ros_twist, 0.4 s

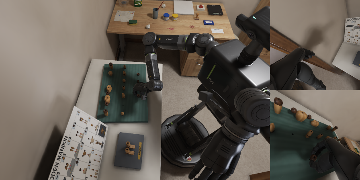R 388 -285 56, 2 -3 -100, 53 -85 4, 17, tips 15 29 124, 24 61 126, 6 62 125, -10 41 56, -22 41 51. L 434 263 527, 0 0 -100, -87 -50 0, 96, tips 15 12 123, 21 -106 124, 4 -106 125, -13 -107 122, -28 -104 102. Base. Camera 649 271 1050, -22 -51 -83, -91 41 -1

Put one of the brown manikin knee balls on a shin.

right_twist: {linear: {x: 0.089, y: 0.162, z: 0.101}, angular: {x: 0.00, y: 0.01, z: 0.39}}
right_gripper: {position: 0.002}
right_thumb: {thumb_x: -0.002, thumb_y: -0.004, thumb_z: 0.001}
right_index: {index_x: 0.001, index_y: 0.002, index_z: 0.000}
right_middle: {middle_x: 0.000, middle_y: 0.003, middle_z: 0.002}
right_ring: {ring_x: -0.002, ring_y: 0.004, ring_z: -0.003}
right_little: {little_x: 0.000, little_y: 0.000, little_z: 0.000}
left_twist: {linear: {x: 0.000, y: 0.001, z: 0.000}, angular: {x: 0.00, y: 0.00, z: 0.00}}
left_gripper: {position: 0.096}
left_thumb: {thumb_x: 0.000, thumb_y: 0.000, thumb_z: 0.000}
left_index: {index_x: 0.000, index_y: 0.000, index_z: 0.000}
left_middle: {middle_x: 0.000, middle_y: 0.000, middle_z: 0.000}
left_ring: {ring_x: 0.000, ring_y: 0.000, ring_z: 0.000}
left_little: {little_x: 0.000, little_y: 0.000, little_z: 0.000}
cmd_vel: {linear: {x: 0.000, y: 0.000}, angular: {z: 0.000}}
